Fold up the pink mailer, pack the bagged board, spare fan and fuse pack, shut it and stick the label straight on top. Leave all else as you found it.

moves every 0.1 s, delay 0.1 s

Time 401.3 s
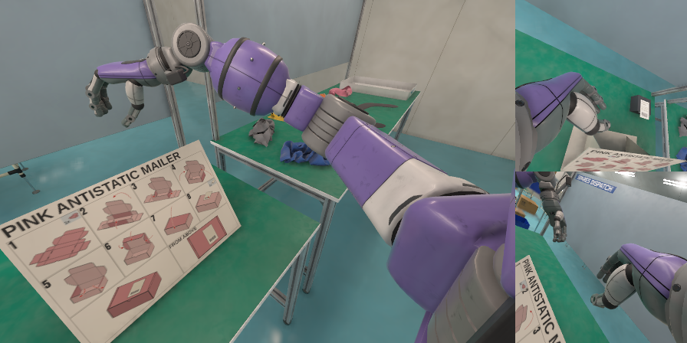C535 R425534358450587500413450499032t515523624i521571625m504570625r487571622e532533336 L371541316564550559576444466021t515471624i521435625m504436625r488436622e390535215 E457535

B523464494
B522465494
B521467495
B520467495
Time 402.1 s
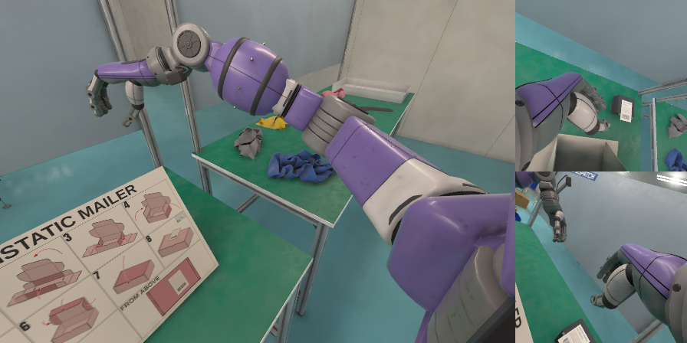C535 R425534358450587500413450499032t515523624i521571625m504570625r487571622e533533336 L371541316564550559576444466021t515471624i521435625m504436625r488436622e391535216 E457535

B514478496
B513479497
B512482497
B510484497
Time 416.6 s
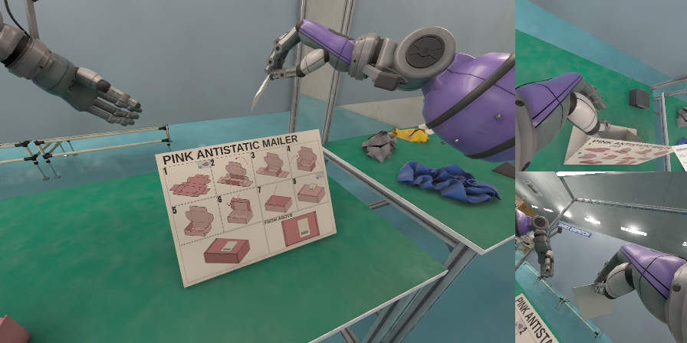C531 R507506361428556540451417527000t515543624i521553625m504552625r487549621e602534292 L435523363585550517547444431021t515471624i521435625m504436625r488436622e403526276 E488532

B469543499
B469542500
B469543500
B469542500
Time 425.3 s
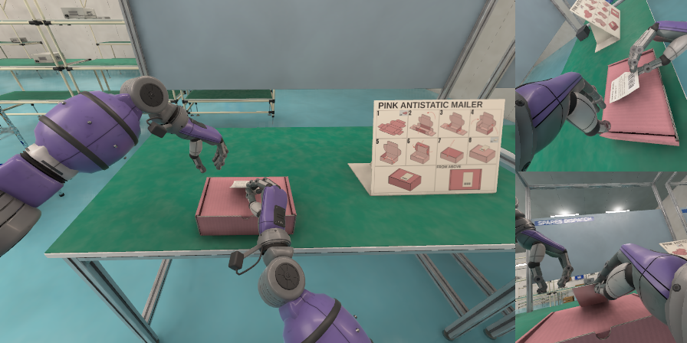C535 R495579351452527583548428551000t515543623i520553624m504553625r487549621e552602242 L470573368497600505412500452025t514473624i521433625m504433625r488433622e410546298 E509535

R499509496 L537508502
R500505498 L536510502
L533512502
L523514501
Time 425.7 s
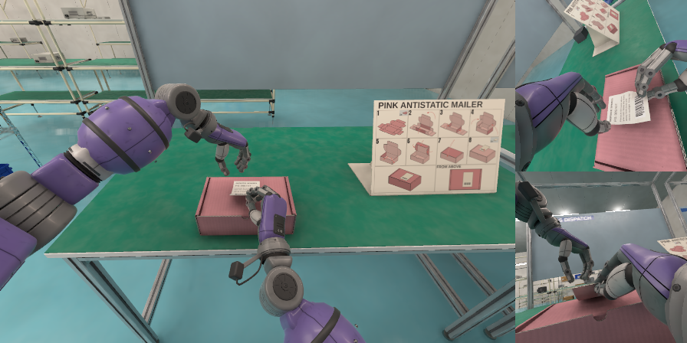C535 R495583350452527583548428551000t515543623i520553624m504553625r487549621e552603240 L485576369497600505412500452025t514473624i521433625m504433625r488433622e420548302 E509535

L512515501
L503515500
L500516500
R500500500 L500517500
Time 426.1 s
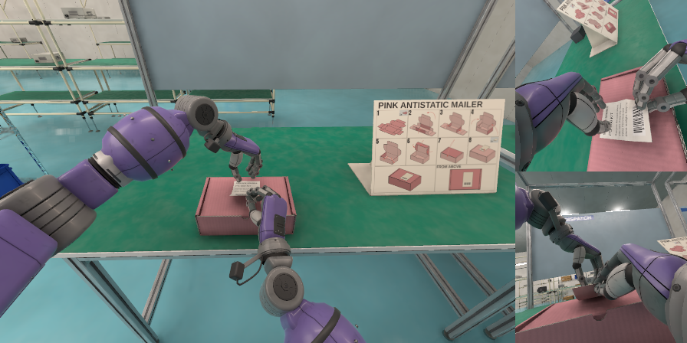C535 R495583350452527583548428551000t515543623i520553624m504553625r487549621e553603240 L491582369497600504412500452025t514473624i521433625m504433625r488433622e424550303 E509535

L500516500
L500514500
L499511500
L499510500
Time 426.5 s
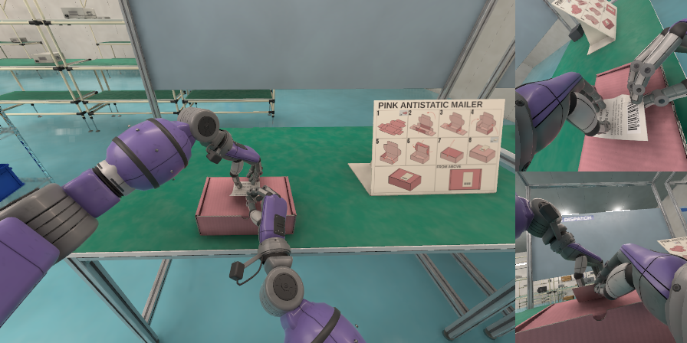C535 R495583350452527583548428551000t515543623i520553624m504553625r487549621e552603240 L491588369498600505412501453025t514473624i521434625m504433625r488433622e424553302 E509535

hold
Lt501499500
Li501499501
Li501498501
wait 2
Lt501498500
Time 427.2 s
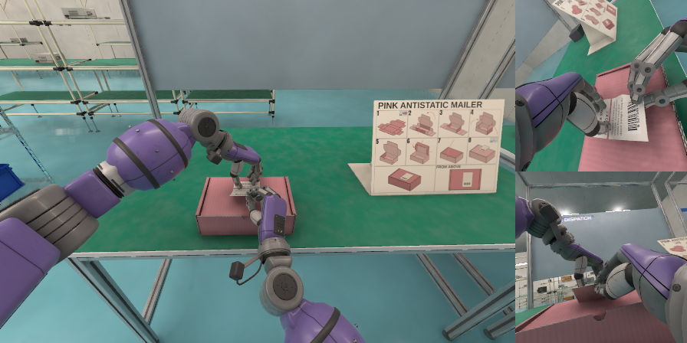C535 R495583350452527583548428551000t515543623i520553624m504553625r487549621e552603241 L492588370498600505412501452025t515474624i521434625m504433625r488433622e424553302 E509535

Rt501506498i500495498 Li500497501
Rt500502500i500498500m500499500
Rt500499500i500501500m500501500
Rt500499500i500501500m500502500r500502500 Lt501498500
Rt500498500i500502500m500503500r500503500 Li500496501
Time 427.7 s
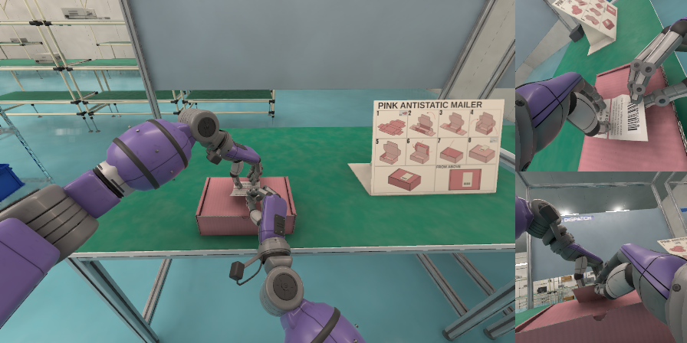C535 R495583350452527583548428551000t514541624i520554624m504553625r487549621e552603241 L491588370498600505412501453025t515474624i521434625m504433625r488433622e424553302 E509535

Rt501498500i500503500m500503500r500504500
Rt501493500i500507500m500507500r500508500 Lt501497500
Rt501487500i500511501m500510500r500512500
Rt501485500i500508501
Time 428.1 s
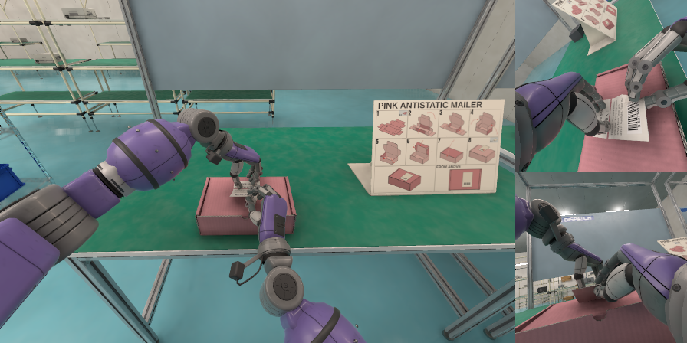C535 R495583350452527583548428551006t514538623i520559624m504559625r487556621e553603241 L491588369498600505412501453025t515474625i521434625m504433625r488433622e424553302 E509535

Rt501485500r500508501 L499510500
Rt502493501 Li500496501
Rt500501501i501501500
Rt500504501 Lt502498499i500496501
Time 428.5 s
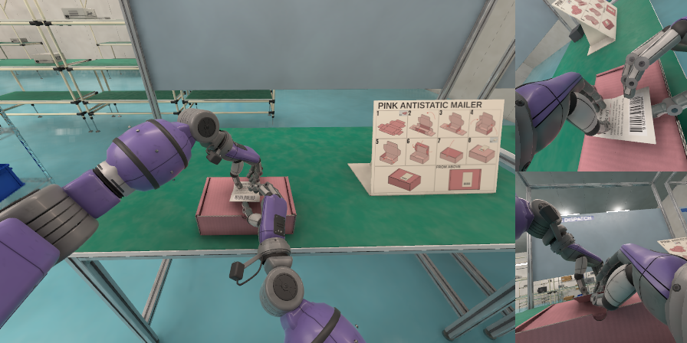C535 R495583350452527583548428551027t515523624i520565625m504565625r487566622e553603241 L491588369498600505412501453025t514473625i521434625m504433625r488433622e424553302 E509535

hold
hold
Lt502499500i500495502
hold
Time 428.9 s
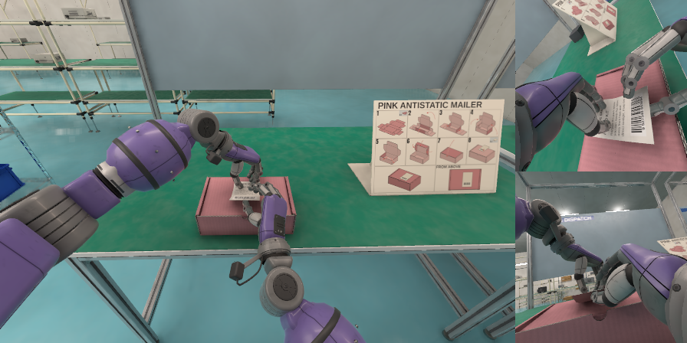C535 R495583350452527583548428551023t515527625i521566625m504565625r487566622e553603241 L492588369499600505412501453023t515472624i521434625m504433625r488433622e424554302 E509535

Li500494502
Lt500501500
R500501502 Lt499501500
L498510500499499502500i500493501
Lt499502501i500492502
Lt499502501
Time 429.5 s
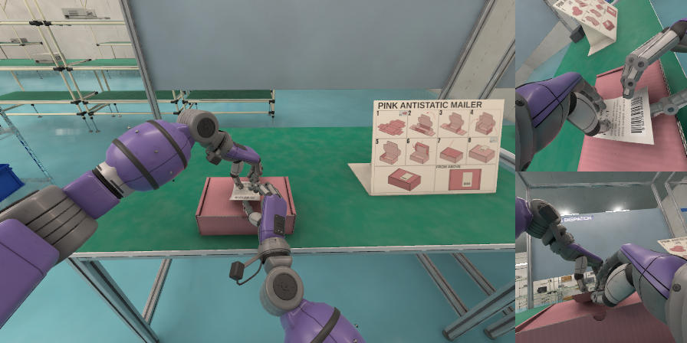C535 R495583350452527583548428551023t515527625i521566625m504565625r487566622e552603241 L492588369499600506412502452023t516472624i521435625m504433625r488433622e424554302 E509535

Li500492502
Lt498503500
R501501501 Li500491501
R502501499
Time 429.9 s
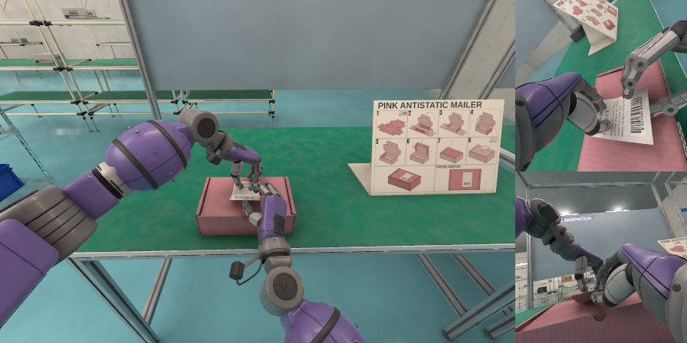C535 R495583350452527583548428551023t515527625i521566625m504565625r487566622e552603241 L492588369499600506412502452023t516472624i521435626m504433625r488433622e424554302 E509535

R503501497
R503501496 Lt499502501
R503501496
R503501495 Li500491502
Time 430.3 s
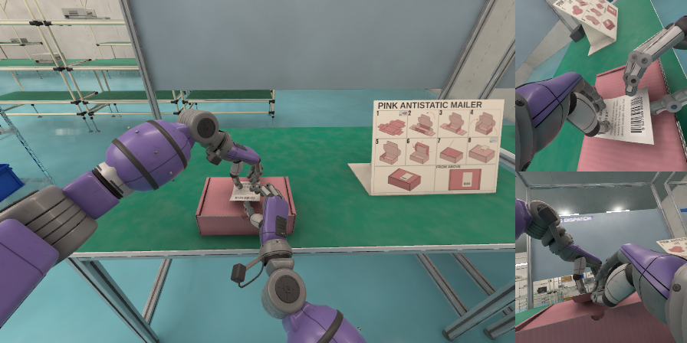C535 R496583349452527583548428551023t515527625i521566625m504565625r487566622e553603240 L492588369499600505412502452025t515473624i521434625m504433625r488433622e424554302 E509535

R503501496 Lt500503501
R503501496 Li501491502
R503501496
R503501496
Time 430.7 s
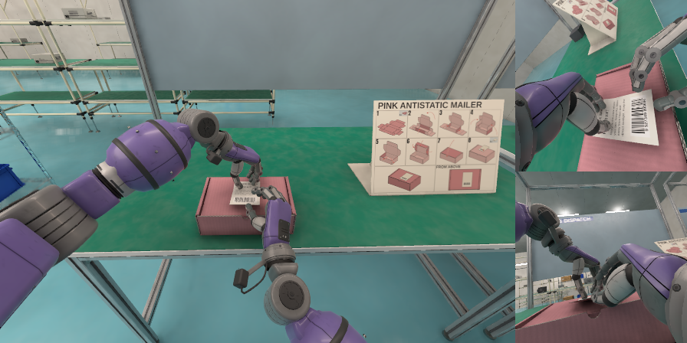C535 R497583346452527583548428551023t515527625i521566625m504565625r487566622e555603237 L491588369498600505412501452024t515472625i521434625m504433625r488433622e424554302 E509535

R503501496
R504501496 Lt499504500
R504500496
hold
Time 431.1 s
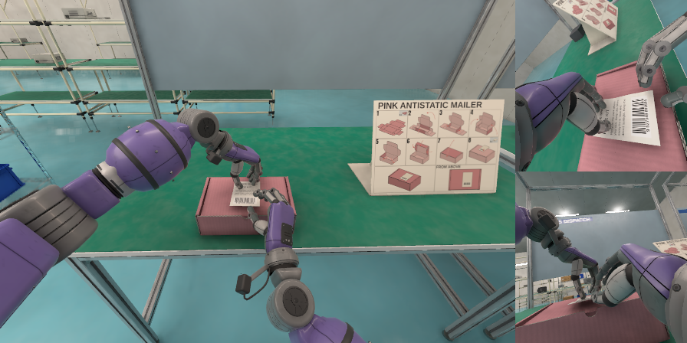C535 R498583344452527583548428551023t515527625i521566625m504565625r487566622e556604235 L491588369498600505412501452024t515472624i521434625m504433625r488433622e424554302 E509535

hold
R500501501 Li500490501
hold
L500501501500500500500t500502501
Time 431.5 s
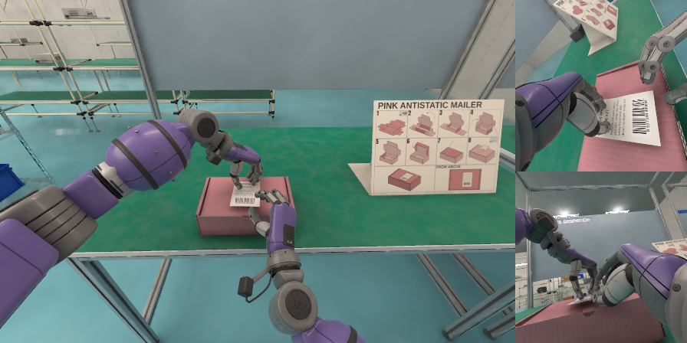C535 R499583343452527583548428551023t515527625i521566625m504565625r487566622e557604235 L491588369499600505412501452026t515474624i521433625m504433625r488433622e424554302 E509535

Li500491502
Lt501501501
Lt500498500i500498501
Li500499500
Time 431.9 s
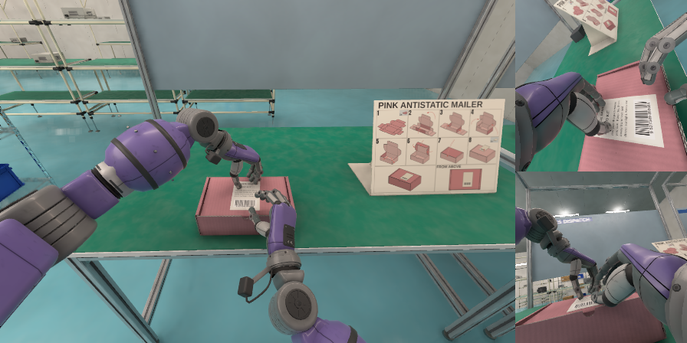C535 R499583343452527583548428551023t515527625i521566625m504565625r487566622e557604234 L491587369499600506412502452031t515476625i521427627m504433625r488433622e424554302 E509535

L500500500500500500500t500498499i500501500
Li500502500
Li500503500
Li500504499
R502498497 Lt500503500i500502499m500498500r500497500
